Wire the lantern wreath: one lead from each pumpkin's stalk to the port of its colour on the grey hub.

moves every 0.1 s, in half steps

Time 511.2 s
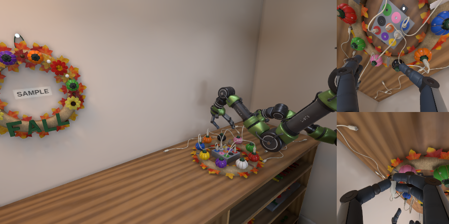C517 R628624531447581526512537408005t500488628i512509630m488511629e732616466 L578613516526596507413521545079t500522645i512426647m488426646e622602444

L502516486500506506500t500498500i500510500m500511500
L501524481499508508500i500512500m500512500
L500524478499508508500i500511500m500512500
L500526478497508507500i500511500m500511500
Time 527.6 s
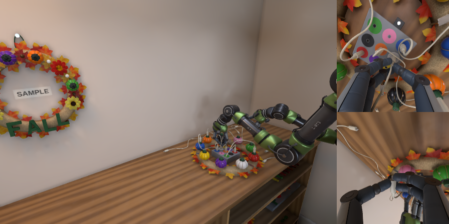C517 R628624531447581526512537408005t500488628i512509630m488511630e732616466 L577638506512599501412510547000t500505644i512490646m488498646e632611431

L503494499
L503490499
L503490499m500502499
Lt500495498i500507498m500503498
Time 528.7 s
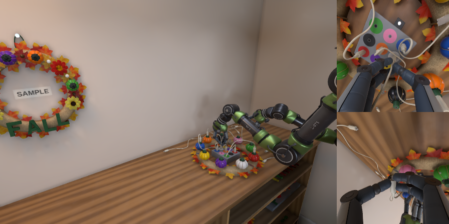C517 R628624531447581526512537408005t500488628i512509630m488511630e732616466 L577637506513599501412511547000t500506644i512491647m488499645e632611431

Lt500517501i500487499m500479501
Lt500518502i500486500m500481502
Lt500511501m500488501
Li500495500
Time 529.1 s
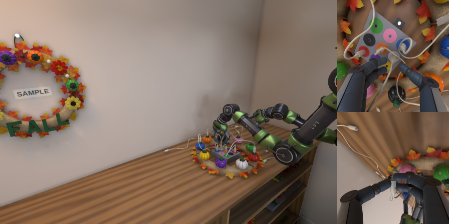C517 R628624531447581526512537408005t500488628i512509630m488511630e732616466 L577637506513599501412511547025t500522646i512480646m488481647e632611431

Li500499500
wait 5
L503494499
L503490499
L501480498
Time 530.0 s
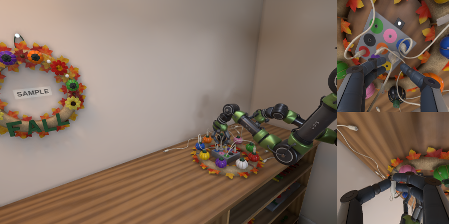C517 R628624531447581526512537408005t500488628i512509630m488511630e732616466 L577636506513599501412511547030t500524646i512477646m488477647e632611431

L501472498
L501474498
hold
hold
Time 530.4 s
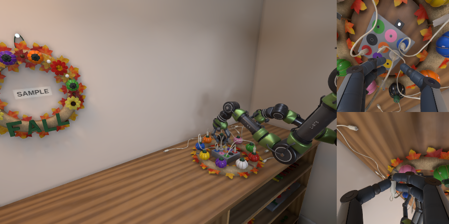C517 R628624531447581526512537408005t500488628i512509630m488511630e732616466 L577633506513599501412511547030t500524646i512477646m488477647e631610432

hold
hold
R497476501499500502500
R493456506500502506500 L502494501
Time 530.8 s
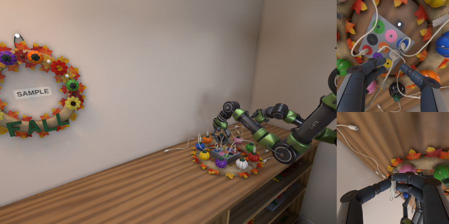C517 R627623531447581525512537408005t500488628i512509630m488511630e732616466 L577633506513599501412511547030t500524646i512477646m488477647e631610432

R484444513501504513500 L505470504
R477448519502508522500 L506442511
R474458522501510529500 L512416524500498500500
R470468524501512533500 L516404539503496497500
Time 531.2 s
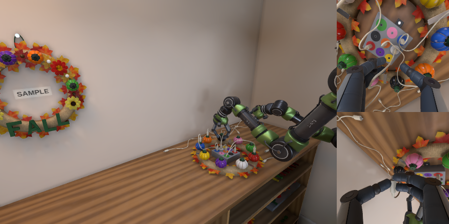C517 R623615534439574528504538408005t500488628i512509630m488511630e729616468 L578624508513599501412511547030t500524646i512477647m488477647e629608435

R468478526505512535500 L524398558506490492500
R465484527506510537500 L530400573510486487500
R465490527506508537500 L536406586515480480500
R464494528507506540500 L541414595518476477500
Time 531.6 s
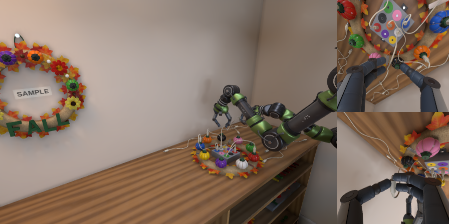C517 R617612539427560533491540409005t500488628i512509630m488511630e729616468 L582609520520598508410515540030t500524646i512477647m488477647e625602446

R464498528507504540500 L544422598520472474500
R462500528507502540500 L543432600520470472500
R462504528508498538500 L544442598519468469500
R462504528508494538500 L544454598519468469500
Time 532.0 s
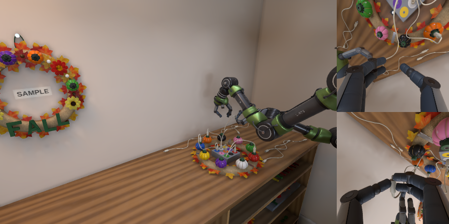C517 R612612543418544536482540410005t500488628i512509630m488511630e729616468 L588600534530593521407524529030t500524646i512477647m488477647e622594456

R464508528506490537500 L547464595518468468500
R464508528505488535500 L549478592515468469500
R465510527502486531500 L551502580512472472500
R470510524500486526500 L549522564509478478500
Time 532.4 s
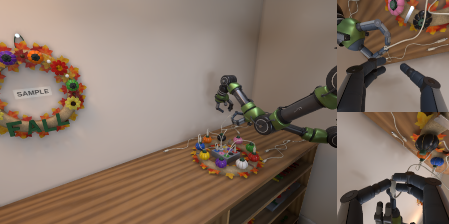C517 R605613549409525532480539410005t500488628i512509630m488511630e727615471 L596596551541584535409538515030t500524646i512477647m488477647e622589462

R479506515499488519500 L537526541505486487500
hold
R497500501 L508506506503496499500
hold
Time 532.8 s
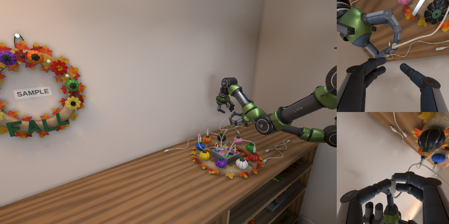C517 R603614550406520528481537409005t500488628i512509630m488511630e725614473 L599599555543582539410542511030t500524646i512477647m488477647e624589463

hold
hold
L512518477498500510500t500496500i500504500m500504500
L519534458494502519500t500493498i500505499m500506498
